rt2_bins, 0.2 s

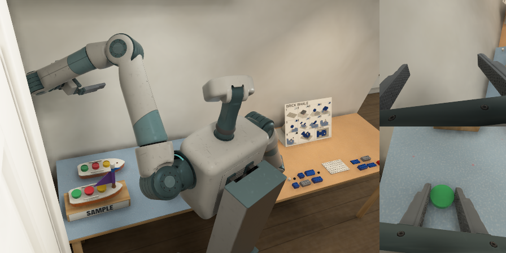R 355 -57 18, 35 67 -66, 89 -46 1, 44. L 668 159 640, 31 -91 -28, -90 -18 -41, 128. Camera -400 641 1317, 54 -56 -63, -65 -75 11

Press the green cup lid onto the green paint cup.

0 128 128 128 128 128 128 189 128 128 128 128 128 128 0
